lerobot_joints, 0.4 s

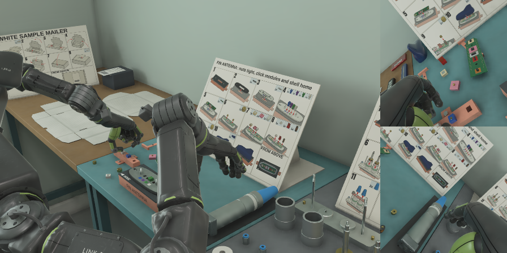R joints 109 72 -73 121 -90 88 -139, 409 -273 153, 0 1 -100, 98 18 1, 96, tips 15 -12 123, 21 106 124, 4 106 125, -13 107 122, -28 104 102. L joints 132 53 -125 126 71 -63 77, 454 199 41, 2 -1 -100, -100 0 -2, 15, tips 17 -26 106, 17 -68 107, 6 -43 74, -10 -40 66, -21 -39 60. Torso joints 229. Base. Camera -93 -928 641, 53 75 -40, 80 -59 -6
{"right_j1.pos": 109.0, "right_j2.pos": 71.7, "right_j3.pos": -72.6, "right_j4.pos": 121.2, "right_j5.pos": -90.3, "right_j6.pos": 88.3, "right_j7.pos": -139.4, "right_grip.pos": 100, "right_thumb_x.pos": 15.0, "right_thumb_y.pos": -12.1, "right_thumb_z.pos": 123.1, "right_index_x.pos": 21.1, "right_index_y.pos": 105.7, "right_index_z.pos": 124.2, "right_middle_x.pos": 3.9, "right_middle_y.pos": 106.3, "right_middle_z.pos": 125.3, "right_ring_x.pos": -12.5, "right_ring_y.pos": 106.7, "right_ring_z.pos": 121.6, "right_little_x.pos": -28.2, "right_little_y.pos": 104.4, "right_little_z.pos": 102.2, "left_j1.pos": 131.7, "left_j2.pos": 53.4, "left_j3.pos": -124.7, "left_j4.pos": 126.4, "left_j5.pos": 71.5, "left_j6.pos": -62.9, "left_j7.pos": 77.1, "left_grip.pos": 15, "left_thumb_x.pos": 17.1, "left_thumb_y.pos": -26.1, "left_thumb_z.pos": 106.2, "left_index_x.pos": 17.1, "left_index_y.pos": -68.0, "left_index_z.pos": 107.4, "left_middle_x.pos": 6.1, "left_middle_y.pos": -43.3, "left_middle_z.pos": 73.9, "left_ring_x.pos": -10.2, "left_ring_y.pos": -39.9, "left_ring_z.pos": 66.1, "left_little_x.pos": -21.1, "left_little_y.pos": -39.4, "left_little_z.pos": 59.6, "t1.pos": 228.6, "forward.pos": 0.0, "left.pos": 0.0, "turn_left.pos": 0.0}

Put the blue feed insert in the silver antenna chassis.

{"right_j1.pos": 108.9, "right_j2.pos": 71.7, "right_j3.pos": -72.7, "right_j4.pos": 121.3, "right_j5.pos": -90.4, "right_j6.pos": 88.2, "right_j7.pos": -139.3, "right_grip.pos": 100, "right_thumb_x.pos": 14.9, "right_thumb_y.pos": -12.0, "right_thumb_z.pos": 123.1, "right_index_x.pos": 21.1, "right_index_y.pos": 105.6, "right_index_z.pos": 124.3, "right_middle_x.pos": 3.9, "right_middle_y.pos": 106.3, "right_middle_z.pos": 125.3, "right_ring_x.pos": -12.6, "right_ring_y.pos": 106.7, "right_ring_z.pos": 121.6, "right_little_x.pos": -28.2, "right_little_y.pos": 104.3, "right_little_z.pos": 102.2, "left_j1.pos": 128.3, "left_j2.pos": 54.3, "left_j3.pos": -123.5, "left_j4.pos": 126.8, "left_j5.pos": 68.3, "left_j6.pos": -63.4, "left_j7.pos": 78.1, "left_grip.pos": 15, "left_thumb_x.pos": 17.0, "left_thumb_y.pos": -26.0, "left_thumb_z.pos": 106.2, "left_index_x.pos": 16.7, "left_index_y.pos": -68.0, "left_index_z.pos": 107.3, "left_middle_x.pos": 6.0, "left_middle_y.pos": -43.3, "left_middle_z.pos": 74.0, "left_ring_x.pos": -10.3, "left_ring_y.pos": -40.0, "left_ring_z.pos": 65.6, "left_little_x.pos": -20.8, "left_little_y.pos": -39.5, "left_little_z.pos": 59.6, "t1.pos": 229.5, "forward.pos": 0.1, "left.pos": 0.0, "turn_left.pos": 0.0}
